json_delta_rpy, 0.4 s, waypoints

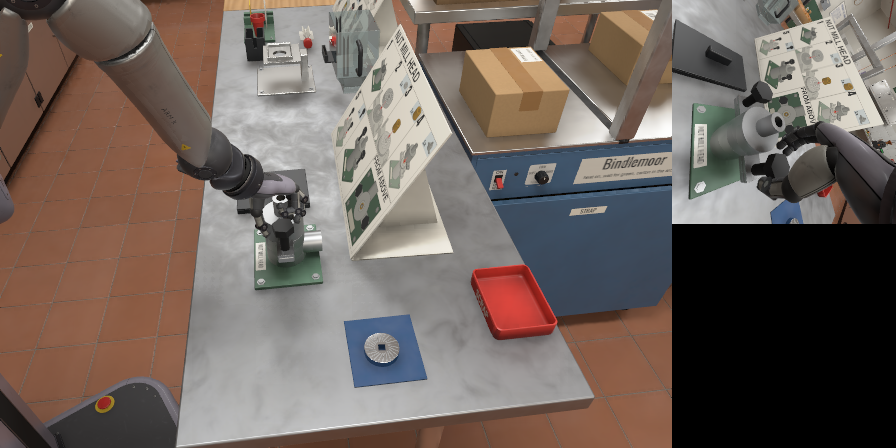R 453 -204 931, 1 -13 -99, 99 11 -1, 41, tips 14 13 105, 20 66 105, 5 67 105, -9 34 53. Base. Camera 171 -750 1491, 43 60 -68, 81 -59 -1

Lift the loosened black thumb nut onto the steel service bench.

{"arm": {"position": {"x": 0.8, "y": -3.0, "z": 0.3}, "rotation": {"roll": 3.8, "pitch": 0.2, "yaw": -7.7}, "grip": 0.52, "thumb": {"thumb_x": -1.8, "thumb_y": -0.4, "thumb_z": 0.0}, "index": {"index_x": -0.2, "index_y": -0.3, "index_z": -0.1}, "middle": {"middle_x": -0.4, "middle_y": 0.8, "middle_z": -0.4}, "ring": {"ring_x": 0.0, "ring_y": -0.1, "ring_z": 2.4}}}
